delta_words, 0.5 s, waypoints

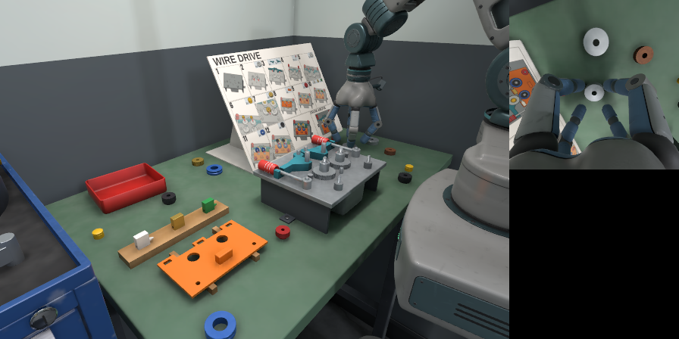R 267 327 836, 0 100 0, -24 0 -97, 51, tips 0 -35 157, 35 0 157, 0 35 157, -35 0 157. Base. Camera 364, -1 45 89, 100 1 0

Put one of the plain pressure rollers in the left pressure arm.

R left 1 down 21 near 1 tipaway 0 close 8t500504500i496500500m500496500r504500500 B500500500
